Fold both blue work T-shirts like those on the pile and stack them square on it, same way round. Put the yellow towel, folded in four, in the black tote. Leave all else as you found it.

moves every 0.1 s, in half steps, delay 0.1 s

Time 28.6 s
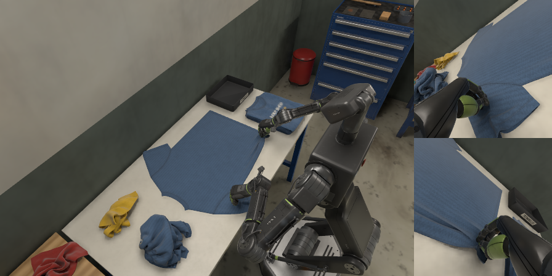C547 R572816555500600500418500558000t516550620i525554625m504553624r488550622l473552609e666756556 L526814443501600500595499470000t514439618i523450621m503449623r488450622l472447609e531766360

Rt501510495i496490496m501496498
Rt502509496i498490496
Rt502508497 Lt496516506i501498502m500498502
Rt503507497m500497499 Li501498502
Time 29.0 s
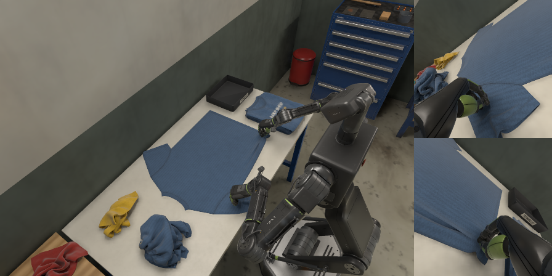C547 R572816555500600500418500558000t514550620i521554625m504553624r488550622l473552609e666756556 L526814443501600500595499470000t514441620i524449621m503449623r488450622l472447609e531766360

Rt503507497 Li502498501
Rt503506497i499491496 Li502499500r500499500
Ri499491497 L503496498t495518504i502498500m499496501r500497500l500497500
Rm500497499 L503494498t495523505i502494501m499492501r500493500l499494500
L506492498t495527505i501486502m499488501r500492499l500491500
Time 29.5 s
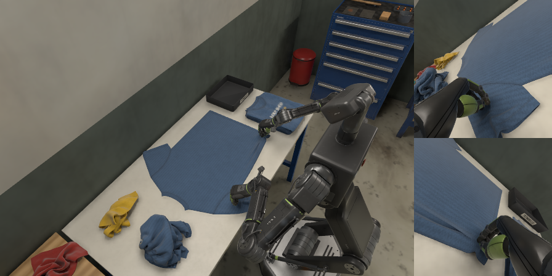C547 R572817555500600500418500558000t514550620i522554625m504553624r488550622l473552609e666756556 L526814443501600500595499470000t515444621i526449622m503450623r488449622l472447609e531766360

Rt502506498 Li501489502r500493500l499491500
L504494499501498502500t499515501i499488502m500489501r500490500l500491500
L504494499t501507500i498495501m501494501l501493500
Rr500499500l500499500 L506494498t502508499i498493500m501492500r500490500l501491500
